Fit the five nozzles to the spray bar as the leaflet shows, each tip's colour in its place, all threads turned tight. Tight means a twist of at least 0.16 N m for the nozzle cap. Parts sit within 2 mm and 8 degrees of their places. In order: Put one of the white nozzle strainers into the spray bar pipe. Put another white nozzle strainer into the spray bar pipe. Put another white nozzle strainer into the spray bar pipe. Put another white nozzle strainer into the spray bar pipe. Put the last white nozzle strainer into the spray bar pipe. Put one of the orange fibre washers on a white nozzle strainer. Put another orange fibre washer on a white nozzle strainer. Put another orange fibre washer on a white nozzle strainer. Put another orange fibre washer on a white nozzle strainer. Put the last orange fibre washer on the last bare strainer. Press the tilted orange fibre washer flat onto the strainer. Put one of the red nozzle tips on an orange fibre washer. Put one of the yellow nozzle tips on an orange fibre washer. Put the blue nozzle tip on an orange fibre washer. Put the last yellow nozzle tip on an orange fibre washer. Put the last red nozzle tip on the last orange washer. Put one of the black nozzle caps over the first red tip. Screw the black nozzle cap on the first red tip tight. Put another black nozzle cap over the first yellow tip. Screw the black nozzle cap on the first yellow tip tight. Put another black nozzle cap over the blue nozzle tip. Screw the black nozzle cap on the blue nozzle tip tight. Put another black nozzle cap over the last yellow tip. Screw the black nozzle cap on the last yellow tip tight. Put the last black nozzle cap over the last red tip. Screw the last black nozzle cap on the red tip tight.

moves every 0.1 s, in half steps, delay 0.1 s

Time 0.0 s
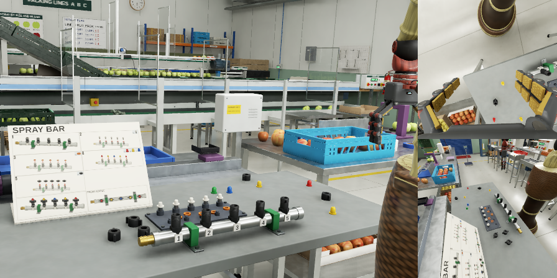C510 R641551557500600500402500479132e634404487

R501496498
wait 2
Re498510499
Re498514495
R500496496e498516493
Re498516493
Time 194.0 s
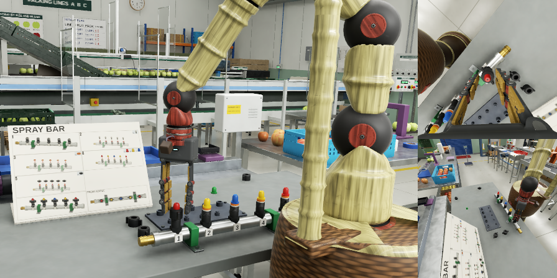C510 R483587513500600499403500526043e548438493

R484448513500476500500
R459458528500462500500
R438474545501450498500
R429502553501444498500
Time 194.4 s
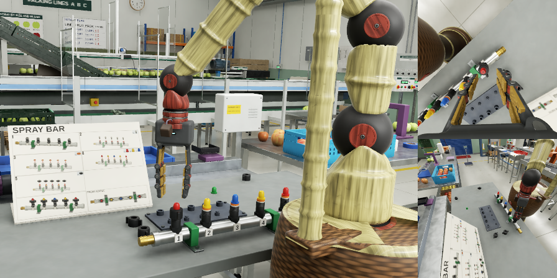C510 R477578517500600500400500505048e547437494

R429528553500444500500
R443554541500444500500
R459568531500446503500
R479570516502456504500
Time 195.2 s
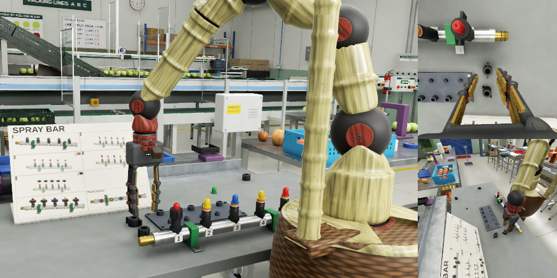C510 R460599529501600500416501446048e525452504

R503512500
hold
hold
hold
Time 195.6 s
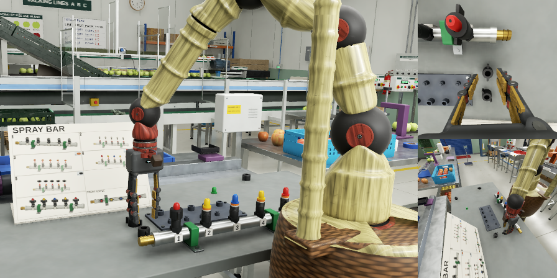C510 R460602529501600500416501446048e524453505

hold
R503504500499496502500
R503512500499492502500
R503516500502490501500
R500516500502490501500
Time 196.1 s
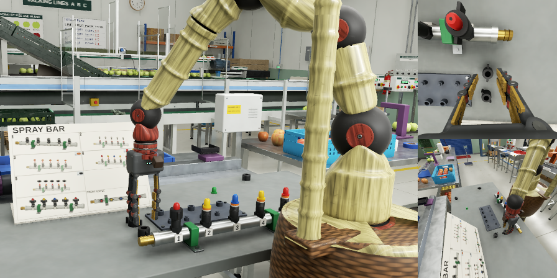C510 R460604529500600500418500443048e523455505

R501528498
R503540500500498500460
R506534499500498500460
R503514500500500500460
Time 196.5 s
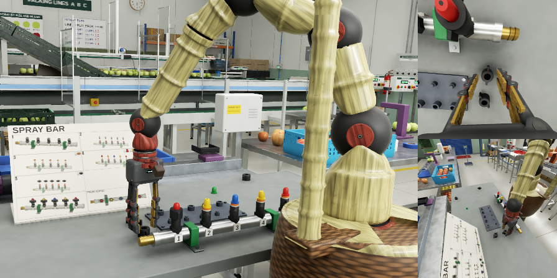C510 R460611529501600500420501440048e519459507

R503500500
R504496498
R504496498499500502460
R501496498499500502466
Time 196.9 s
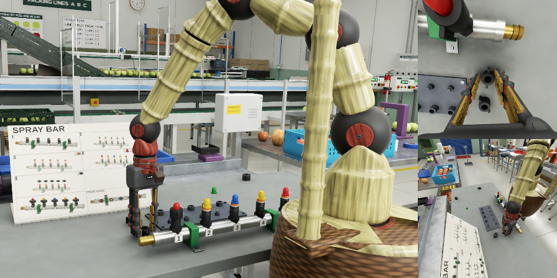C510 R460612529500600500420500440033e519459507

hold
hold
R503484500
R503472500500496500500
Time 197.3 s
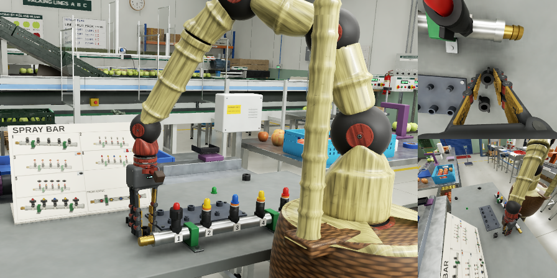C510 R460612529500600500420500440032e520459507

R503458500502478501500
R506450499500456500500
R507434498500430500500
R510422498500410500500
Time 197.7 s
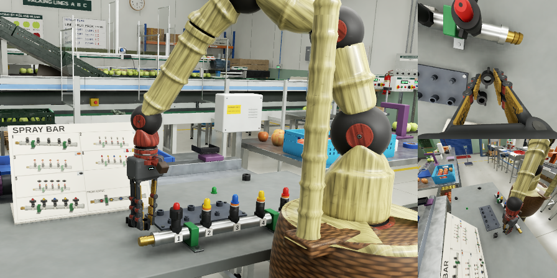C510 R461603529500600500436500423032e525453505

R518416497501400498500
R527416496500400497500
R535420492500400497500
R544424490500398500500
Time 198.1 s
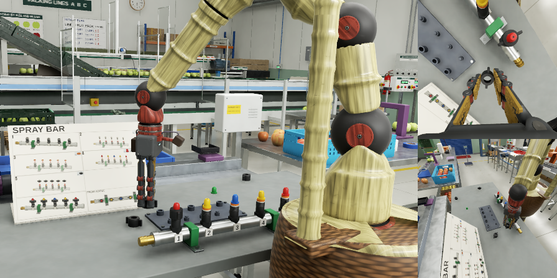C510 R464586528500600500503500400032e537443500

R557434487500398500500
R567444487500398497500
R575458484500398497500
R578468483500398497500
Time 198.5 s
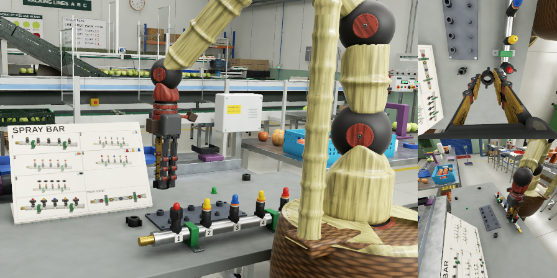C510 R476574526499600500571501429032e552435495

R584478483498398499500
R585486481498398499500
R585496481501398498500
R578502483501402498500
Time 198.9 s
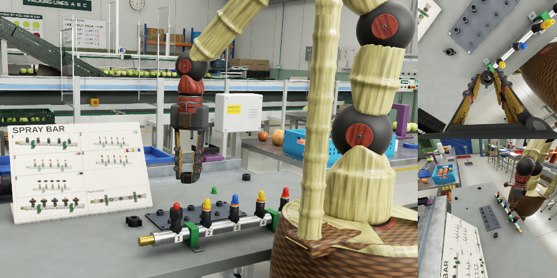C510 R493570522499600500600501496032e567431490

R561510485500420497500
R542516490498442499500
R521520496500468500500
R508520499
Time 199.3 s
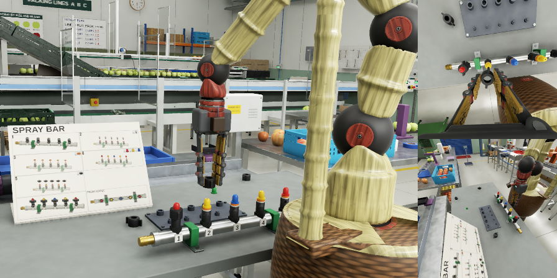C510 R505573519500600500588500547032e571430488

R503514500
R504508498
R504500498500500500500
hold
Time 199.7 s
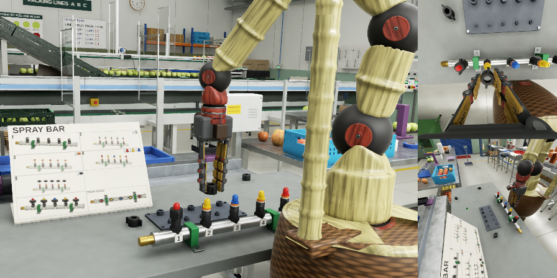C510 R505577519500600500587500549032e569431489

hold
hold
hold
R499502507
R496506515
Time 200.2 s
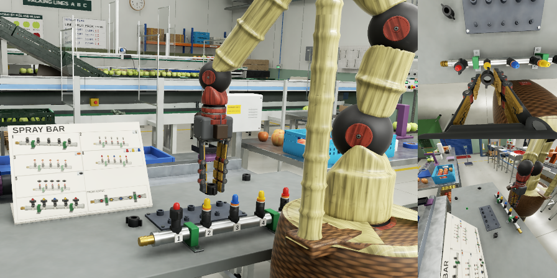C510 R505577520500600500587500549032e568431489

R493510518
R493512515
R495510509
R499508504
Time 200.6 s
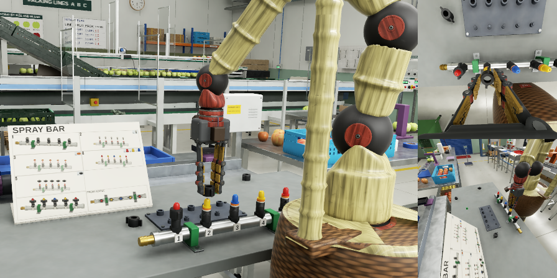C510 R503579523500600500587500549032e564433492

R504510501
R506512499
R503518500
R501522498
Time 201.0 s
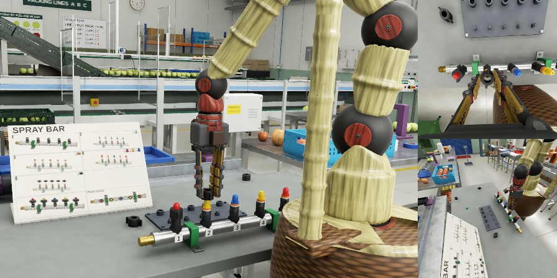C510 R503582523500600500587500549032e562434493

R501520498
R503514500
R504514501
R504514501
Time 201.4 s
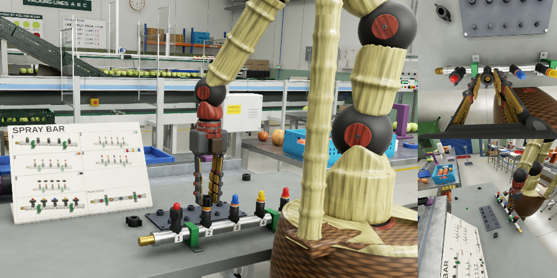C510 R502587524500600500587500549032e559435495

R503514500
R501510498
hold
R503500500
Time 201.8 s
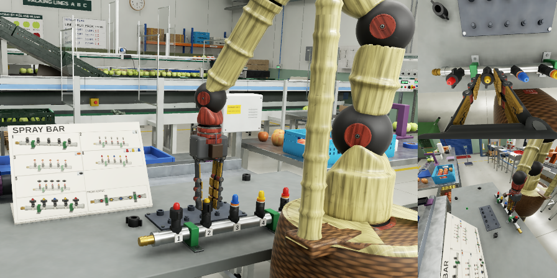C510 R502590523500600500587500549032e557436496

hold
hold
R503500500502546501500
R503502500502592501500
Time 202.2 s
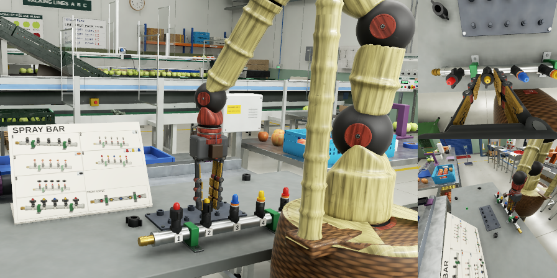C510 R503590523500600500592500538032e557436496

R503502500500610500500
R503502500500612500500
R503502500500614500500
R503502500500614500500
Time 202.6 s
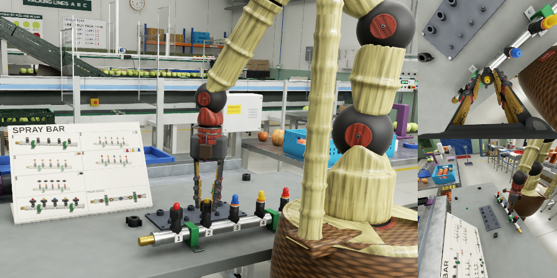C510 R503590524500600500591500459032e557436496

R502502501500612500500
R502502501502612501500
R500502500502614501500
R500502500502614501500
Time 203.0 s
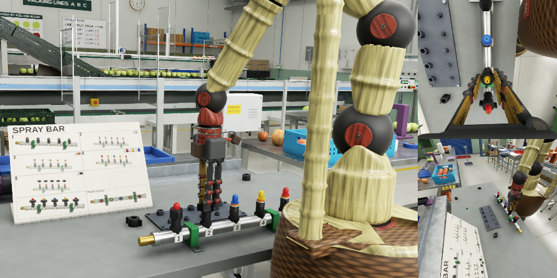C510 R503590523500600500532500405032e557437496

R502502501502612501500
R502502501502612501500
R502502501502614501500
R502500501502614501500
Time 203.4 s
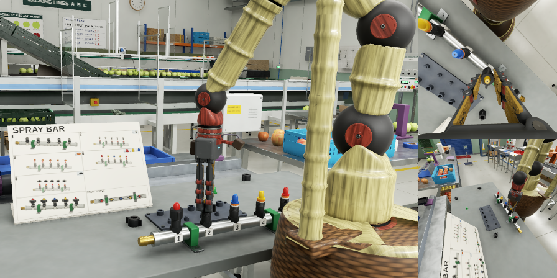C510 R503590523501600500452500412032e557437496

R500500503502612501500
R500500503502612501500
R500500503502614501500
R500502503502614501500
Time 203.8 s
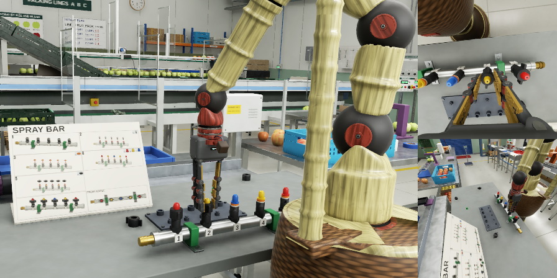C510 R503590523500600499403500475032e557437496

R500502503502612501500
R500500503502612501500
R503500503502614501500
R503500503501614498500
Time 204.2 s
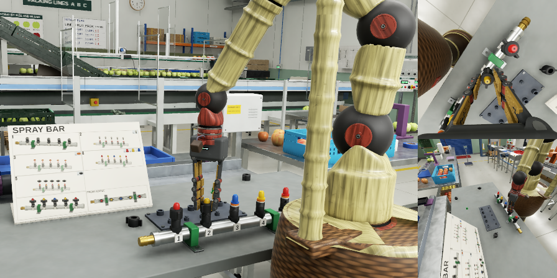C510 R503590523500600499416500554032e557437496

R503500503501612498500
R503500503502612501500
R503500503502614501500
R503500503501608498500
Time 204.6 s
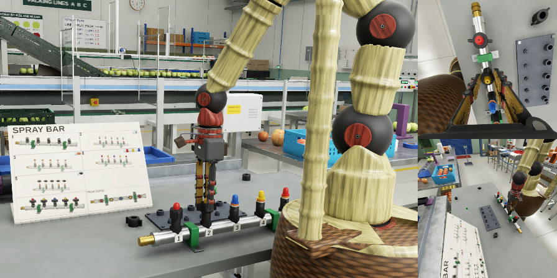C510 R503590523500600499483501599032e557437496

R503500503501582498500
R503500503501552498531
R503500503502526501500
hold
